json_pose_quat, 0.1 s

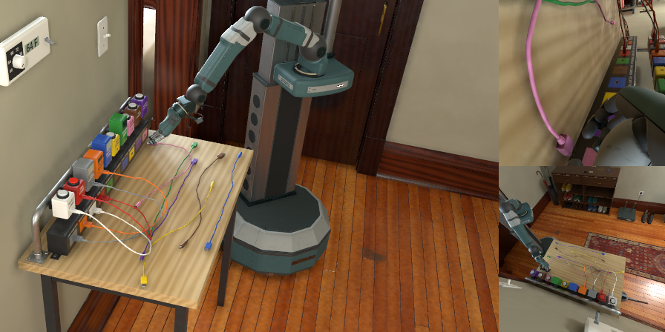R 109 -716 19, -45 -49 -75, 73 -68 0, 17, tips 17 25 106, 17 69 108, 7 43 75. Base. Camera 1899 -1476 1216, -69 47 -55, 49 86 11
{"arm": {"position": [0.109, -0.716, 0.019], "rotation": [0.142, 0.857, 0.372, -0.327], "gripper": 0.017, "thumb": [0.017, 0.025, 0.106], "index": [0.017, 0.069, 0.108], "middle": [0.007, 0.043, 0.075]}, "base": [0.000, 0.000, 0.000]}

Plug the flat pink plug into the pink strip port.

{"arm": {"position": [0.109, -0.717, 0.015], "rotation": [0.145, 0.856, 0.371, -0.330], "thumb": [0.017, 0.024, 0.106], "middle": [0.007, 0.043, 0.074]}}
